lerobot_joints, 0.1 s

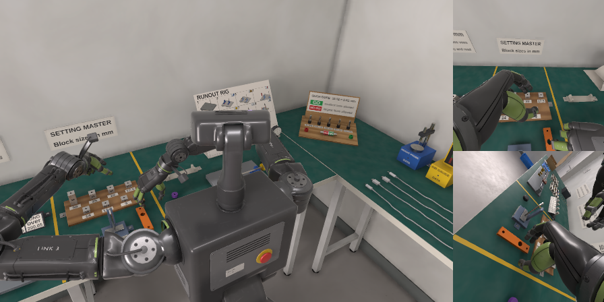R joints 96 17 -97 104 87 -46 -3, 407 103 79, 16 1 -99, 2 100 1, 48, tips 15 15 124, 24 79 125, 6 78 125, -10 40 66, -21 39 60. L joints 125 73 -115 119 81 -43 81, 498 223 204, 16 -62 -77, -97 -25 -1, 40, tips 15 -19 124, 23 -74 125, 6 -74 125, -10 -40 66, -21 -39 60. Torso joints 367. Base. Camera -451 290 882, 71 -41 -57, -48 -87 2
{"right_j1.pos": 96.0, "right_j2.pos": 17.3, "right_j3.pos": -96.9, "right_j4.pos": 103.7, "right_j5.pos": 87.0, "right_j6.pos": -45.6, "right_j7.pos": -2.9, "right_grip.pos": 50, "right_thumb_x.pos": 14.8, "right_thumb_y.pos": 15.4, "right_thumb_z.pos": 124.3, "right_index_x.pos": 24.1, "right_index_y.pos": 78.6, "right_index_z.pos": 125.4, "right_middle_x.pos": 6.0, "right_middle_y.pos": 78.1, "right_middle_z.pos": 125.2, "right_ring_x.pos": -9.6, "right_ring_y.pos": 40.1, "right_ring_z.pos": 66.4, "right_little_x.pos": -21.3, "right_little_y.pos": 38.8, "right_little_z.pos": 59.8, "left_j1.pos": 124.5, "left_j2.pos": 72.6, "left_j3.pos": -115.5, "left_j4.pos": 118.9, "left_j5.pos": 80.7, "left_j6.pos": -43.3, "left_j7.pos": 81.2, "left_grip.pos": 42, "left_thumb_x.pos": 15.1, "left_thumb_y.pos": -19.2, "left_thumb_z.pos": 124.2, "left_index_x.pos": 23.4, "left_index_y.pos": -74.3, "left_index_z.pos": 125.1, "left_middle_x.pos": 6.5, "left_middle_y.pos": -74.5, "left_middle_z.pos": 124.9, "left_ring_x.pos": -9.8, "left_ring_y.pos": -39.9, "left_ring_z.pos": 66.0, "left_little_x.pos": -21.5, "left_little_y.pos": -38.6, "left_little_z.pos": 59.7, "t1.pos": 366.9, "forward.pos": 0.0, "left.pos": 0.0, "turn_left.pos": 0.0}

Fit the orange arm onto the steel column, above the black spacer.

{"right_j1.pos": 95.9, "right_j2.pos": 16.2, "right_j3.pos": -97.0, "right_j4.pos": 103.2, "right_j5.pos": 86.8, "right_j6.pos": -45.7, "right_j7.pos": -4.1, "right_grip.pos": 50, "right_thumb_x.pos": 15.0, "right_thumb_y.pos": 15.1, "right_thumb_z.pos": 124.3, "right_index_x.pos": 24.2, "right_index_y.pos": 78.8, "right_index_z.pos": 125.4, "right_middle_x.pos": 6.0, "right_middle_y.pos": 77.4, "right_middle_z.pos": 125.3, "right_ring_x.pos": -10.1, "right_ring_y.pos": 40.0, "right_ring_z.pos": 66.2, "right_little_x.pos": -21.1, "right_little_y.pos": 39.2, "right_little_z.pos": 59.5, "left_j1.pos": 124.5, "left_j2.pos": 72.6, "left_j3.pos": -115.5, "left_j4.pos": 118.9, "left_j5.pos": 80.7, "left_j6.pos": -43.3, "left_j7.pos": 81.2, "left_grip.pos": 42, "left_thumb_x.pos": 14.7, "left_thumb_y.pos": -18.7, "left_thumb_z.pos": 124.2, "left_index_x.pos": 23.4, "left_index_y.pos": -74.1, "left_index_z.pos": 125.1, "left_middle_x.pos": 6.4, "left_middle_y.pos": -75.1, "left_middle_z.pos": 125.0, "left_ring_x.pos": -9.9, "left_ring_y.pos": -40.4, "left_ring_z.pos": 65.7, "left_little_x.pos": -21.0, "left_little_y.pos": -39.1, "left_little_z.pos": 59.3, "t1.pos": 366.8, "forward.pos": 0.0, "left.pos": -0.2, "turn_left.pos": 0.0}
